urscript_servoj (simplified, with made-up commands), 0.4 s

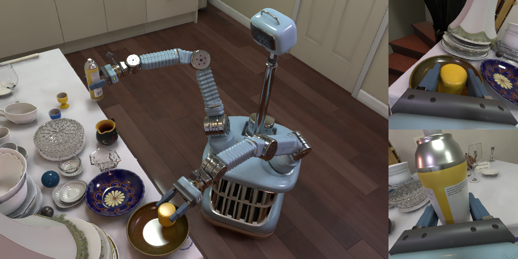R joints -5 -24 -58 90 34 14 112, 272 -776 876, 73 -66 -18, -67 -74 0, 65. L joints -41 64 -32 26 16 27 174, 776 -184 845, 85 -46 -26, -48 -88 0, 60. Torso joints 184. Camera 1410 99 1855, -70 -22 -68, -33 94 4
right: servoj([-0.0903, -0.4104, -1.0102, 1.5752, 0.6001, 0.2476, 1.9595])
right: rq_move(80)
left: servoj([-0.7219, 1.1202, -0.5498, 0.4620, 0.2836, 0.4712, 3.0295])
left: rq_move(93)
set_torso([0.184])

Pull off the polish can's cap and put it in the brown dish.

right: servoj([-0.3931, -0.2657, -1.3168, 1.4826, 0.6959, 0.0961, 1.9707])
right: rq_move(107)
left: servoj([-0.7038, 1.1638, -0.5563, 0.4257, 0.3037, 0.4602, 3.0261])
left: rq_move(119)
